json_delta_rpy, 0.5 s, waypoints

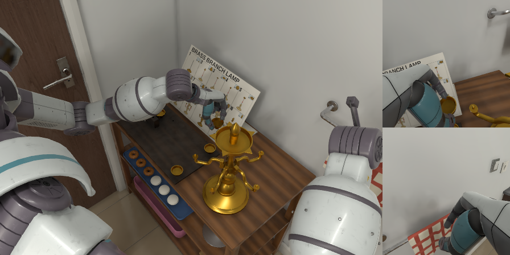R 766 -504 442, 45 37 -81, 64 -76 0, 11, tips 21 36 153, 23 81 155, 8 54 92. L 696 -27 220, 6 -24 -97, -99 -12 -3, 24, tips 21 -27 153, 23 -86 155, 9 -55 79. Base. Camera 61 -608 1117, 44 51 -74, 76 -65 0

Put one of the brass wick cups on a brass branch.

{"right": {"thumb": {"thumb_x": 0.2, "thumb_y": 0.1, "thumb_z": 0.0}, "index": {"index_x": 0.0, "index_y": 0.2, "index_z": 0.1}, "middle": {"middle_x": 0.4, "middle_y": -0.1, "middle_z": -0.7}}, "left": {"position": {"x": 55.4, "y": -62.4, "z": 73.5}, "rotation": {"roll": -1.0, "pitch": 0.1, "yaw": -21.3}, "grip": 0.07, "thumb": {"thumb_x": 1.2, "thumb_y": -15.6, "thumb_z": -2.8}, "index": {"index_x": 2.1, "index_y": 14.9, "index_z": -3.1}, "middle": {"middle_x": 0.0, "middle_y": 0.0, "middle_z": -0.1}}}
